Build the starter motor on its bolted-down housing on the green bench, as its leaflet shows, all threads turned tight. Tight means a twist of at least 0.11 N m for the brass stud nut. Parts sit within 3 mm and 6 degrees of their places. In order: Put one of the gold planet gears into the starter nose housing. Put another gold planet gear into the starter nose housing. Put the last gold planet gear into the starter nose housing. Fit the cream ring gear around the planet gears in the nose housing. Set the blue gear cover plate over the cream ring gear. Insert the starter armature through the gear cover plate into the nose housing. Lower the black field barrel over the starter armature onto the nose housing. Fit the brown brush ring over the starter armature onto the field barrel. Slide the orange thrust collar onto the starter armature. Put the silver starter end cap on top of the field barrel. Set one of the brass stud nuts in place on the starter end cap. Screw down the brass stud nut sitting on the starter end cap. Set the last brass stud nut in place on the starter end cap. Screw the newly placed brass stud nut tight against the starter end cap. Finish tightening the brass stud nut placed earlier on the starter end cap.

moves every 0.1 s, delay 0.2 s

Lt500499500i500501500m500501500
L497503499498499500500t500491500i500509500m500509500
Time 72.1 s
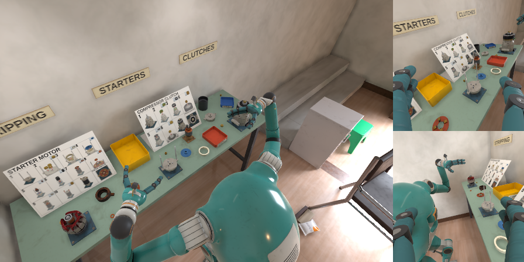C547 R559686439422516440442516580126t500425646i512574647m488574647e624745451 L445688359509522597596525486126t500575645i512426647m488426647e430748288

L493508497494498500500t500488500i500512500m500512500
L488515494490496500500t500489500i500511500m500511500
L484521492486494500500t500492500i500511500m500511500
L481524491484493500500t500493500i500511500m500511500
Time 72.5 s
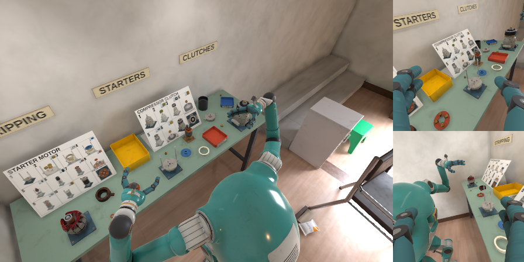C547 R559686439422516440442516580126t500425646i512574647m488574647e624745451 L442691358506530595596524487109t500564646i512438647m488438647e431747286

L480525491483492500500t500494500i500511500m500511500e505485472
L479525491483491501500t500494500i500511500m500511500e507482467
L480525490483490501500t500494500i500511500m500511500e508480467
L480525491484490501500t500493500i500511500m500511500e507481473
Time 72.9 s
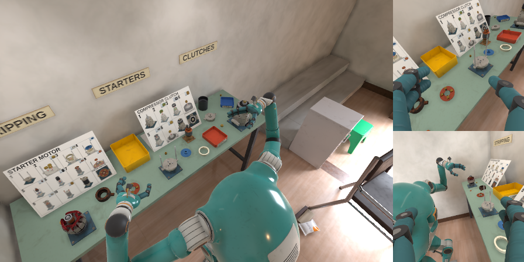C547 R559686439422516440442516580126t500425646i512574647m488574647e624745451 L432703354495553585597523492088t500556646i512451647m488451647e433741274

L480525492484490502500t500492500i500511500m500511500e505482479
L479526492485490503500t500491500i500512500m500512500e507479478
L479526491485489503500t500491500i500512500m500512500e506480481
L480526491485489503500t500491500i500512500m500512500e503484488
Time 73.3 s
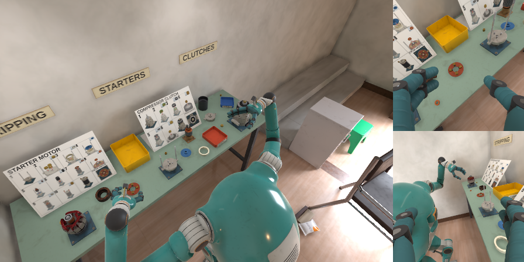C547 R559686439422516440442516580126t500425646i512574647m488574647e624746451 L423715350481571568597525502066t500547646i512464647m488464647e435733263

L480526492486488504500t500490500i500506500m500506500
L480527492486488505500t500488500i500505500m500505500
L480527491486488505500t500488500
L480526491487488505500t500496499i500505499m500505499
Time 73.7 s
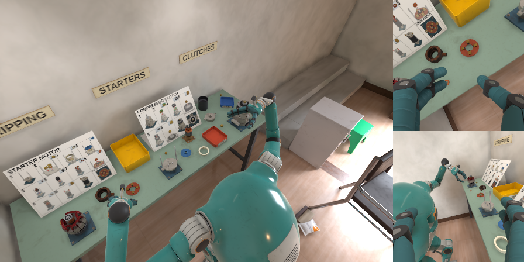C547 R559686439422516440442516580126t500425646i512574647m488574647e624745451 L413727345466582546594532512043t500535646i512474647m488474647e436726260

L480526492488488506500t500489496i500510497m500510497
L483523493489490506500t500495499i500503499m500503499
L487518495492493505500t500490498i500505499m500505499
L492510497495496503500t500501502i500495502m500495502
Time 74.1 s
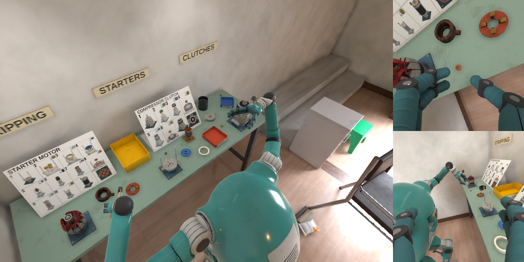C547 R559686439422516440442516580126t500425646i512574647m488574647e624746451 L404738341453585524588543521025t500524644i512481645m488481645e435720259

L497504499498498501500i500495501m500495501
Li500495501m500495501
hold
Lt500501500
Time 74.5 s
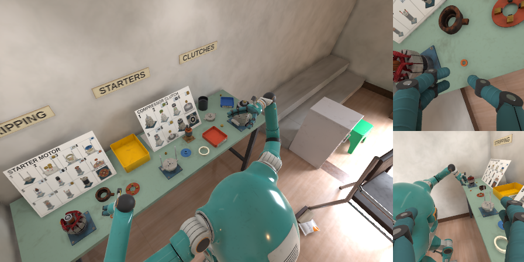C547 R559686439422516440442516580126t500425646i512574647m488574647e624745451 L402741340449584518586547522030t500524646i512477646m488477646e435718259

R500497500 L500497500
R501491499e491494502 L500490500e501489498
R501483499e486488502 L500481500501500500500e502477497
R500476499501500501500e487480502 L500475500e502471497
R500472499e490475503 L501472500500500500500e501469498
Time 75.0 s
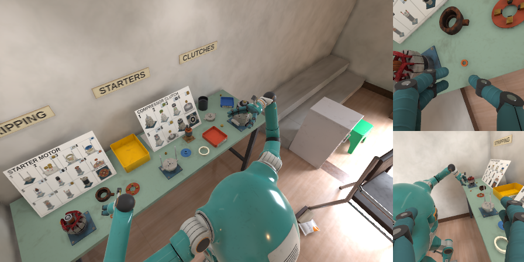C547 R559683439422516440442516580126t500425646i512574647m488574647e621742452 L402738340449584518585547523031t500525646i512477647m488477647e435713259

R501473499e492475502 L501473500e502469498
R501477500e494478499 L500477500e502471497
R500479500e494479497 L500479500e503471496
R500479500e494478496 L500479500e504468496
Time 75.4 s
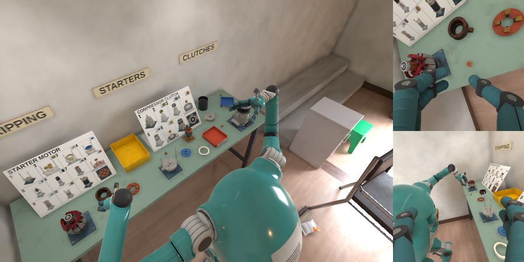C547 R560671439422516440442515580126t500425646i512574647m488574647e617732453 L402726340449584519585547523031t500525646i512477647m488477647e436699258

R499481500e495479495 L500481500e504465495
R499486501e496483492 L500486501e505465495
R498495502499500499500e497491491 L500496501e504472496
R498501502e498498495 L500502500499500499500
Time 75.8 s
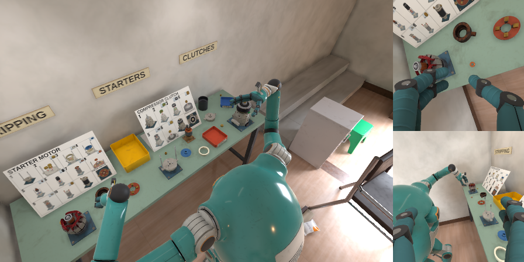C547 R559662439422515440442515580126t500425646i512574647m488574647e615723451 L402717340449584519585547523031t500525646i512477647m488477647e437684256

hold
L500499501
hold
hold
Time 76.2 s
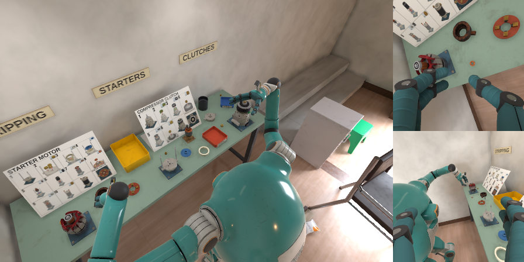C547 R559662440422516440442517580126t500425646i512574647m488574647e614723449 L402717340449585517586547522031t500525646i512477647m488477647e438680256

B504502500
B514506500
B528511499
B541516499
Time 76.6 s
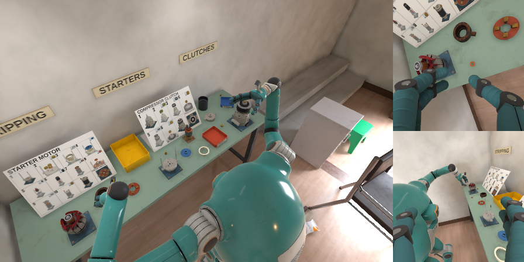C547 R559662440422515440442516580126t500425646i512574647m488574647e612723450 L402717340449584518585547522031t500525646i512477647m488477647e435680257

B548520499
B549520499
B544518499
B534514500
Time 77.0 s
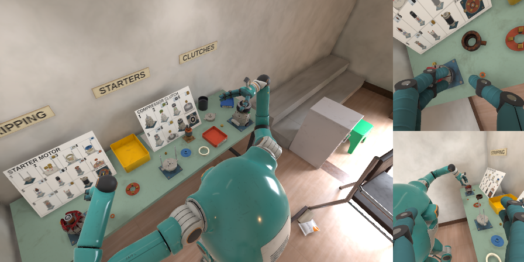C547 R540662449421516440442516580126t500425646i512574647m488574647e593723460 L384717350449584518586547522031t500525646i512477647m488477647e416680267

B520508500
hold
hold
hold
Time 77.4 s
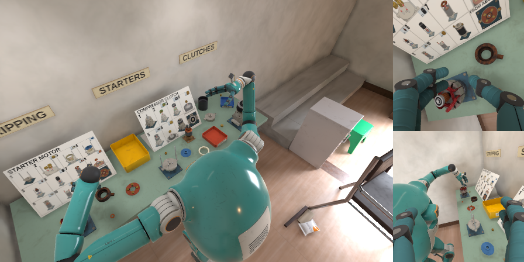C547 R527662456422516440442517580126t500425646i512574647m488574647e584723465 L370718357450585518586546522031t500525646i512477647m488477647e406680272

hold
hold
hold
hold
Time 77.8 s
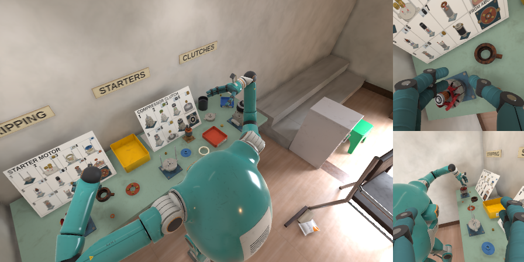C547 R529662455421516440442516580126t500425646i512574647m488574647e584723465 L372717356449584518586547522031t500525646i512477647m488477647e407680272

L494501497500498497500
L485504494500496494500
L476505491500493490500
L471506488500491487500
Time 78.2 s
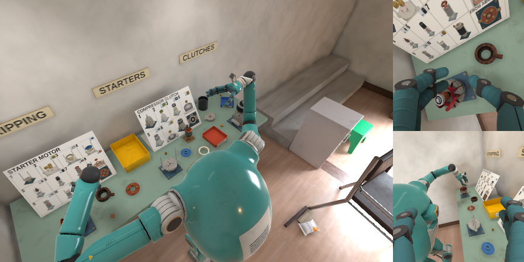C547 R529662455421516440442516580126t500425646i512574647m488574647e584723465 L370718355452586517587544524031t500525646i512477647m488477647e407680272

L468507487500490486500
L467508487499489486500e492486514
L466508487498489487500e489493518
Re501500500 L465508486498488487500e486509522
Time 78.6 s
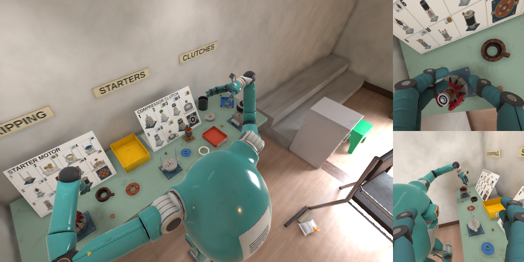C547 R529662455421516440442516580126t500425646i512574647m488574647e584722465 L358721350468594510589527536031t500525646i512477647m488477647e405675277

L465509485497488487500e484521527
L465509485496489488500e483522533
L466509486496489488500e483519540
L468512487495489489500e484510544
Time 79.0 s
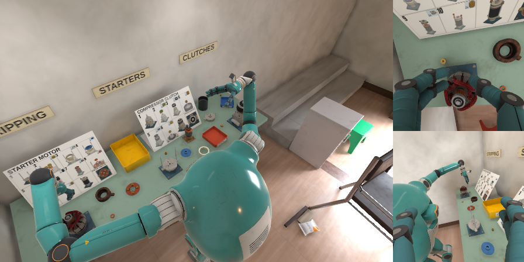C547 R529662455421516440442516580126t500425646i512574647m488574647e584723465 L343725344487599502585510551031t500525646i512477647m488477647e398682289

L473524490495490491500e488506541
L479537492496492493500
L488545495
L496549497499499499500
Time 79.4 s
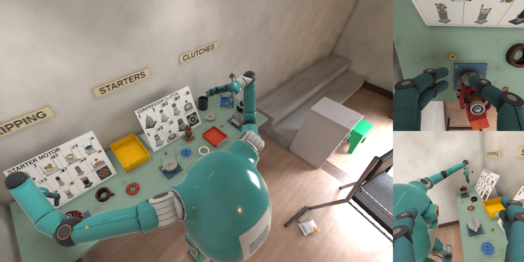C547 R529662455421516440442516580126t500425646i512574647m488574647e584722465 L331732339504600495577500563031t500525646i512477647m488477647e393686307

L499541498
L499530500
L500516500
L500505500
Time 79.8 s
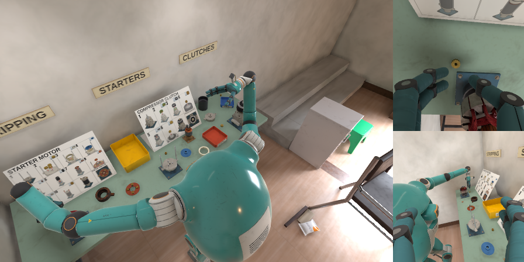C547 R529662455421516440442516580126t500425646i512574647m488574647e584722465 L329751338507600494576499565031t500525646i512477647m488477647e393694310

hold
hold
L500509498499499500500
L500518496
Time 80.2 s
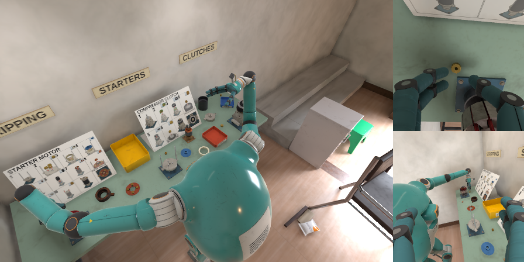C547 R529662455421516440442516580126t500425646i512574647m488574647e584722465 L329753338506600494576499565031t500525646i512477647m488477647e393694310

L501523496
L501523497
L501520498
L501513499
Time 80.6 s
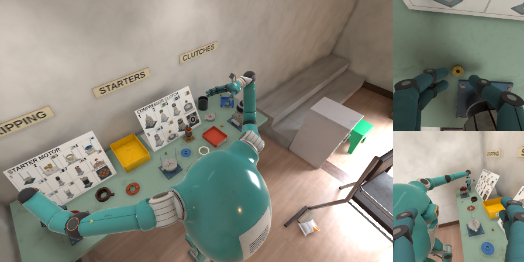C547 R529662455421516440442516580126t500425646i512574647m488574647e584722465 L329761336506600493576500565031t500525646i512477647m488477647e394698310

L501506500
L500502500
hold
Lt500495500i500503500m500504500
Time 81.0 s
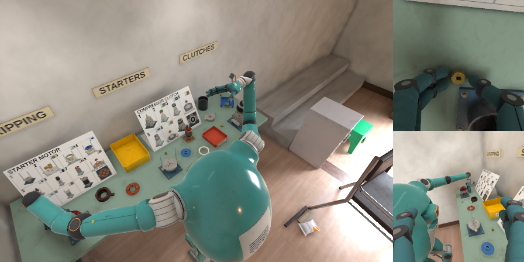C547 R529662455421516440442516580126t500425646i512574647m488574647e584722465 L329766336506600493576500565031t500525646i512477646m488477647e394700310

Lt500488500i500511500m500512500
hold
Lt500494500i500510500m500505500
Li500499500
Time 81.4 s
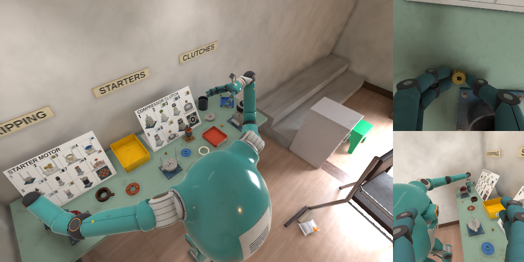C547 R529662455421516440442516580126t500425646i512574647m488574647e584722465 L329766336506600493576500565014t500516646i512483646m488485647e394700310

Lt500494497i500503498m500503498
Lt500489495i500507497m500507497
Lt500487494i500510496m500509496
Lt500489495m500508497
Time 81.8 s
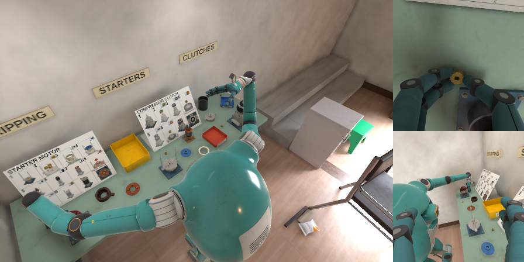C547 R529662455421516440442516580126t500425646i512574647m488574647e584722465 L329766336506600493576500565011t500513645i512483646m488487646e394700310

Li500511497
Lm500506498
hold
Li500511496
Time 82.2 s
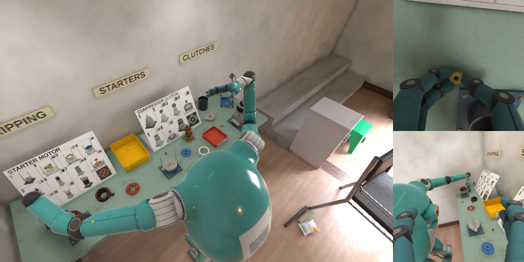C547 R529662455421516440442516580126t500425646i512574647m488574647e584722465 L329766336506600493576500565010t500513644i512483646m488488645e394700310

L501500500
L500495500
L500487500
L500475500
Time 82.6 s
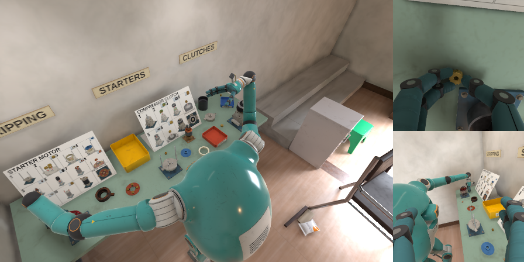C547 R529662455421516440442516580126t500425646i512574647m488574647e584722465 L329765336506600493576500565010t500513644i512484646m488488645e394699310

L500465500
L500456500
L501449501500500500500
L508448506501503503500
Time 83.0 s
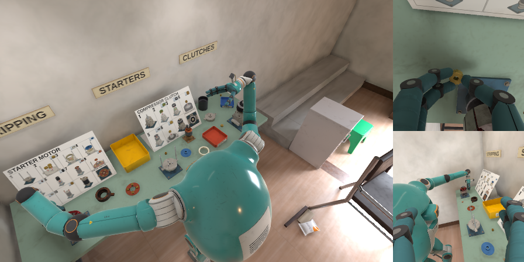C547 R529662455421516440442516580126t500425646i512574647m488574647e584722465 L329751336506600493576500565010t500513644i512484646m488488645e394693307

L518452511503506505500e505483472
L528462516504509507500
L534471521505511510500
L538476524505512511500
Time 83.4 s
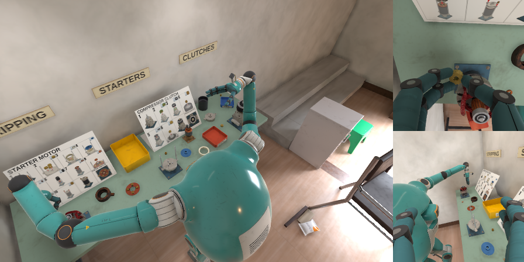C547 R529662455421516440442516580126t500425646i512574647m488574647e584723465 L336730340498600497581504559010t500513644i512484646m488488645e395684296

L541476526505513511500
L543477527505514511500
L544478528505514511500
L544480528504514510500
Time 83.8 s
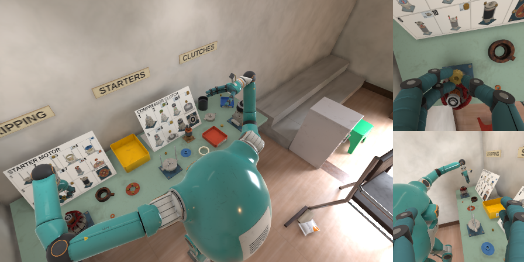C547 R529662455421516440442516580126t500425646i512574647m488574647e584722465 L355719352478597507590518541010t500513644i512484646m488488645e402672283

L545483529503514509500
L545486529502515507500
L544488529502515506500
L544491529502514505500
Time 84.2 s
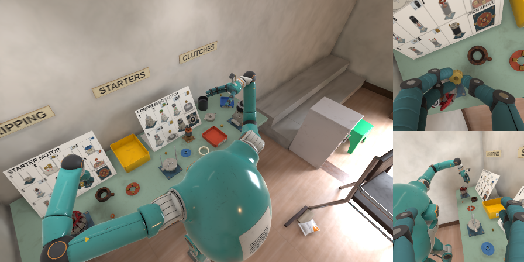C547 R529662455421516440442516580126t500425646i512574647m488574647e584722465 L372712363468593516593528524010t500513644i512484646m488488645e404664281

L544493529501515503500
L544496529500515501500
L544499530499515500500t500490496i500512495
L545501530498515500500
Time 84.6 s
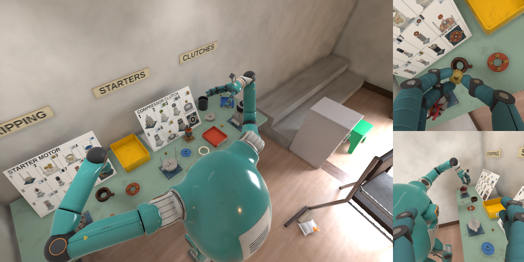C547 R529662455421516440442516580126t500425646i512574647m488574647e584722465 L392709376467591524594533503010t500513644i512484646m488488645e398674291

L545501530497515500500e486512550
L545500530496515499500e491497552
L545500531494514498500e494486553
L545501531492514497500e499480556
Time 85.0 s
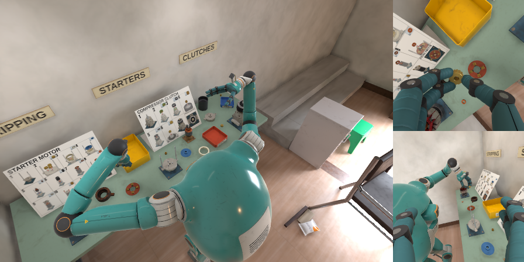C547 R529662455421516440442516580126t500425646i512574647m488574647e584722465 L413709390473592527592533480009t500513645i512484646m488489645e392679313

L545501531491515497500e504478558
L544500530489515496500e509476557
L543500529488514496500e514477556
L541500529488513495500e519481554
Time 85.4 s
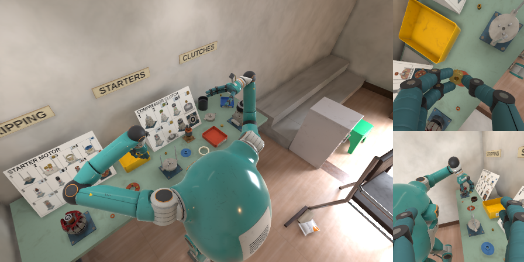C547 R529662455421516440442516580126t500425646i512574647m488574647e584723465 L435709404482597516586523454009t500513645i512484646m488489645e394670339

L540501529487513495500e522486552
L539503528488513494500e525487548
L537505525489512494500e525495543
L527509518492509496500
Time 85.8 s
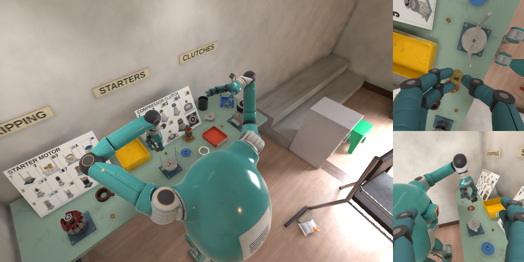C547 R529662455421516440442516580126t500425646i512574647m488574647e584722465 L451710415489599501577509437009t500513645i512484646m488489645e404663362

L515514511496505497500
L506512504499502498500
hold
hold
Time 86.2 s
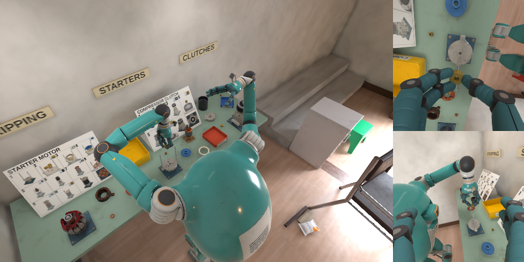C547 R529662455421516440442516580126t500425646i512574647m488574647e584722465 L459715420494600493571500430009t500513645i512484646m488489645e410665371

L500500500
L500501501
L498509502500500501500
L496519503500500502500
L497533502
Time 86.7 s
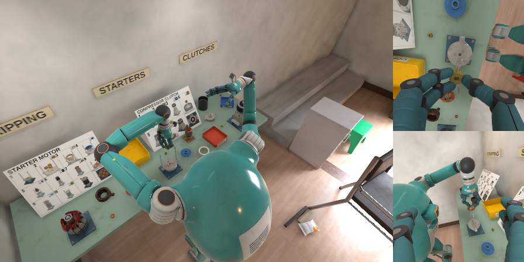C547 R529662455421516440442516580126t500425646i512574647m488574647e584722465 L459716420494600494571500430009t500513645i512484646m488489645e410666371

L499545501
L500549500
L500548500
R500500500 L500539500
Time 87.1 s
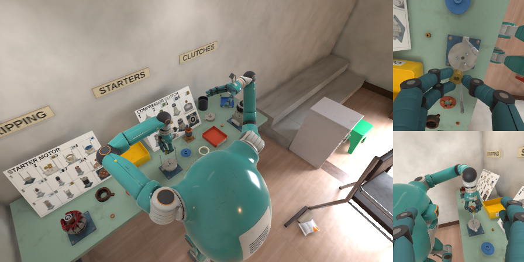C547 R529662455421516440442516580126t500425646i512574647m488574647e584722465 L458732421492599493571501430009t500513645i512484646m488489645e409676372

L500527500
L500514500
hold
L500500500
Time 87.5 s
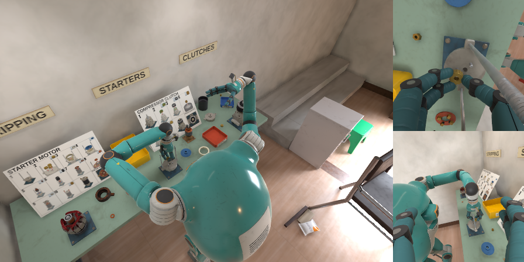C547 R529662455421516440442516580126t500425646i512574647m488574647e584722465 L457747421492599493571501430009t500513645i512484646m488489645e409684372

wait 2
L500501500
L500502500
L500504500t500490496m500505499
L500504500500500501500
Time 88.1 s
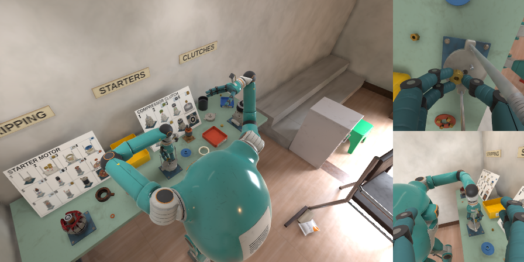C547 R529662455421516440442516580126t500425646i512574647m488574647e584723465 L457748421492599494571501430009t500513645i512484646m488489645e409684372

L500505500
L500505500
L500505500
L500505500
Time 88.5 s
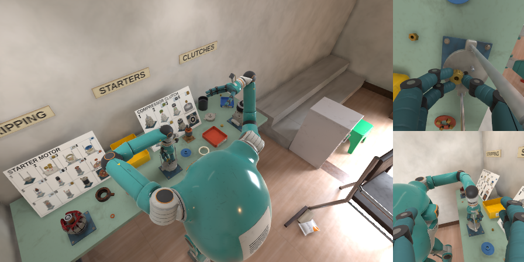C547 R529662455421516440442516580126t500425646i512574647m488574647e584722465 L457750420491599493571502430010t500513645i512484646m488489646e410685372

L500505500
L500505501
L500503501
hold
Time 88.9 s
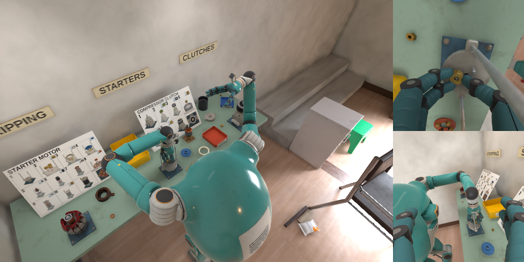C547 R529662455421516440442516580126t500425646i512574647m488574647e584723465 L457752420491599493571502429010t500513645i512484646m488488646e410686372

hold
L500500500
hold
hold
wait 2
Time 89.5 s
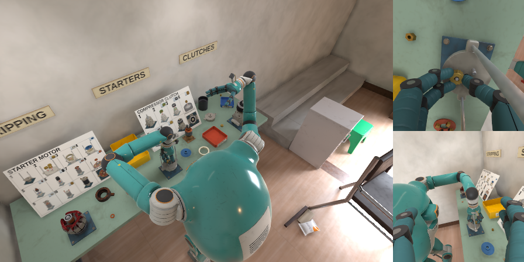C547 R529662455421516440442516580126t500425646i512574647m488574647e584723465 L457752420491599494571502429010t500513645i512485645m488489646e409686372

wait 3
R502507505502500497500t500503500i500497500m500497500e512497498 L500501500t500491496i500509497m500504498
R504516510503500493500t500512500i500489500m500489500e526492497 L501501500t500497499i500503499m500502499
R507525516505501489500i500488500m500488500e538486494 L501496500t500501500i500499500m500499500
R508531521507501486500t500510499i500489499m500489499e544478493 L501489500t500502500i500498500m500498500
R509533523509501485500t500507499i500490499m500490499e545470492 L501478501t500502500i500498500m500498500
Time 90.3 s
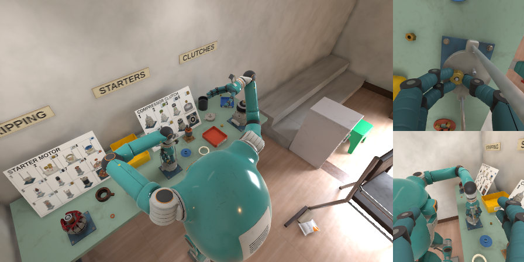C547 R531669459423526441444518581112t500435646i512564647m488564647e594719463 L457752420491599493571502430011t500514645i512483645m488488646e409686372

R508536523509502484500t500506500i500489500m500489500e541467491 L500471500m500498500
R508535523508502484500t500506500i500488500m500488500e536463491 L500460500
R508535523508502484500t500506500i500487500m500487500e529462492 L500453500t500502500i500501500m500497500
R508534523509503484500t500508500i500488500m500488500e521463494 L499450499m500497500
